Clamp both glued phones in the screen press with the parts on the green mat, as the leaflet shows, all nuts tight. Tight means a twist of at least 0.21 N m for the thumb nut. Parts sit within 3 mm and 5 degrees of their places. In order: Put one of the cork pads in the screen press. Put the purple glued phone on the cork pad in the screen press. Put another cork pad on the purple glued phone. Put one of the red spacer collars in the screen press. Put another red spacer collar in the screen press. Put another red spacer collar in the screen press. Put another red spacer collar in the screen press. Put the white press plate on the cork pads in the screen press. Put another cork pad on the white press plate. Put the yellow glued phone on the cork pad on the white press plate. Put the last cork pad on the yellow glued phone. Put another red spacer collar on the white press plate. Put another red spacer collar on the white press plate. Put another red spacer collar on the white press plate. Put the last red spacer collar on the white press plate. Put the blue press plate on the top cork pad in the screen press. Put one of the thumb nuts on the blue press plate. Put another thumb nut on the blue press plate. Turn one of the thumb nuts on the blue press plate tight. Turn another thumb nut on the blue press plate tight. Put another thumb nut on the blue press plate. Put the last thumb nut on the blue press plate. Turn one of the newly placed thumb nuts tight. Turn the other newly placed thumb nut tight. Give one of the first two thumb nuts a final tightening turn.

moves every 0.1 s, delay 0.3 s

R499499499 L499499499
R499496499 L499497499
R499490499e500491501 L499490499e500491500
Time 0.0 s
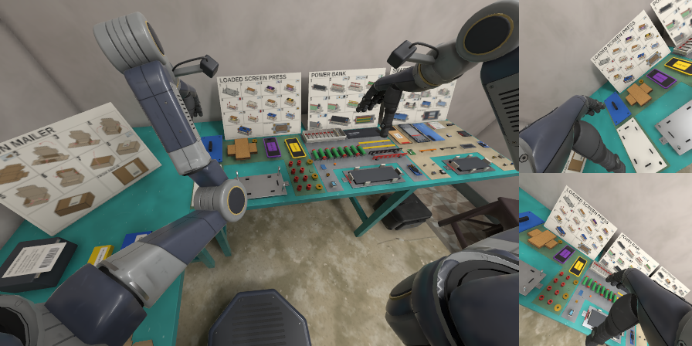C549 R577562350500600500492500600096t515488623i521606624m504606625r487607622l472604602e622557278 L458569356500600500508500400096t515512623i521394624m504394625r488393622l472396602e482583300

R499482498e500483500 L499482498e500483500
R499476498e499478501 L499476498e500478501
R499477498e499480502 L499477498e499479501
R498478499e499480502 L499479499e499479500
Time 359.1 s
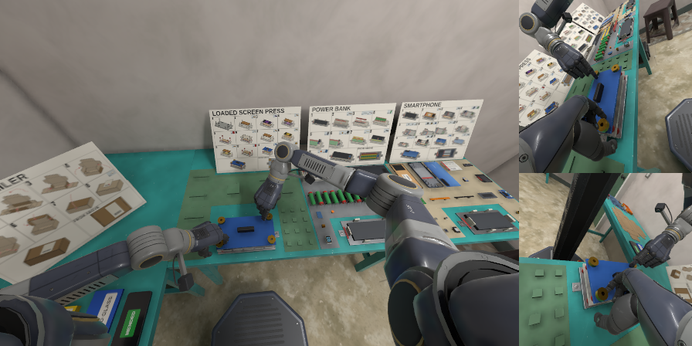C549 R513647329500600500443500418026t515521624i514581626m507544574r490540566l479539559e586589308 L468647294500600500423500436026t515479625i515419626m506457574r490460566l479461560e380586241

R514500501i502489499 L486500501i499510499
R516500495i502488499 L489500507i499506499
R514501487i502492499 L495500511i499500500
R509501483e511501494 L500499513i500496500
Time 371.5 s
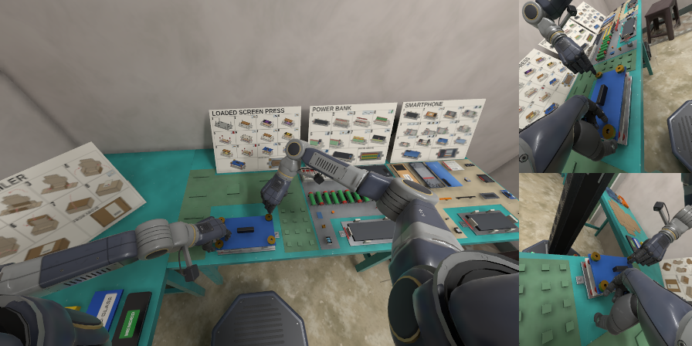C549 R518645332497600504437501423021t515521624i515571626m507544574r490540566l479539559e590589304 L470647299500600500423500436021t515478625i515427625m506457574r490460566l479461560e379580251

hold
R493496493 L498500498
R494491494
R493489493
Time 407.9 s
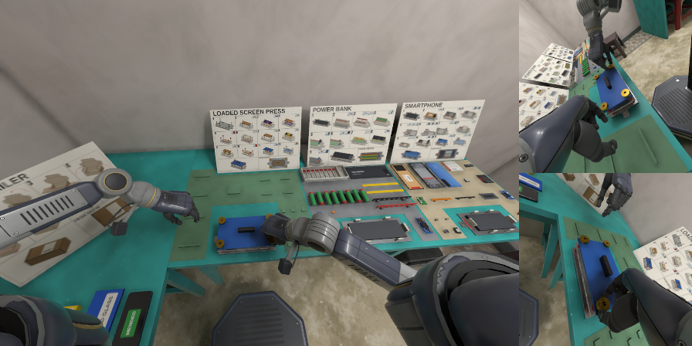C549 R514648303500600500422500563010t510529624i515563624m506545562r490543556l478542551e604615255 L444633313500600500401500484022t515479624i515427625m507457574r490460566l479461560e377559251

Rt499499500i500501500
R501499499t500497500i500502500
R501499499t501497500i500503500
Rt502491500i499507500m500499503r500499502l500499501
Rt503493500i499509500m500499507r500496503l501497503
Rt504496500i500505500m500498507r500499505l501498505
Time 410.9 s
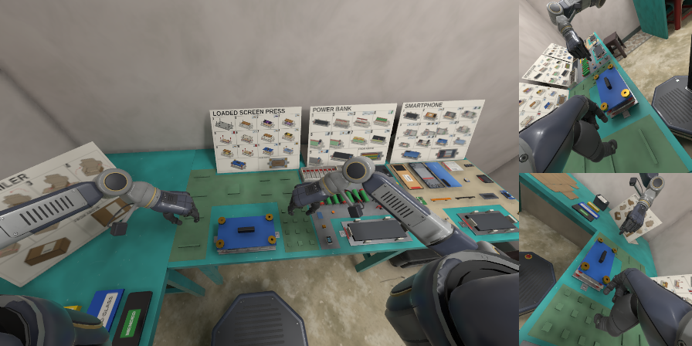C549 R539633320500600500400500500024t514520624i515574625m506544574r490540566l479539560e616597268 L444633313500600500401500484022t515479624i515427625m507457574r490460566l479461560e376559251

hold
hold
hold
hold
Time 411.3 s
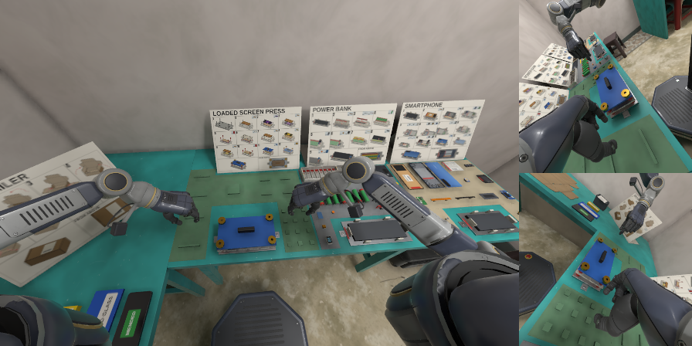C549 R539633320500600500400500500024t514520624i515574625m506544574r490540566l479539560e616597268 L444633313500600500401500484022t515479624i515427625m507457574r490460566l479461560e376559251

hold
hold
hold
hold
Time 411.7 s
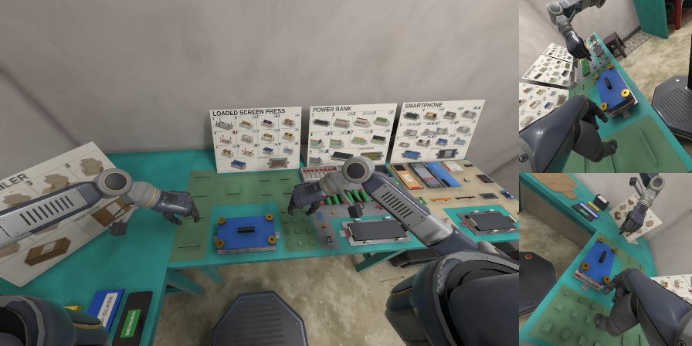C549 R539633320500600500400500500024t514520624i515574625m506544574r490540566l479539560e616597268 L444633313500600500401500484022t515479624i515427625m507457574r490460566l479461560e376559251

done
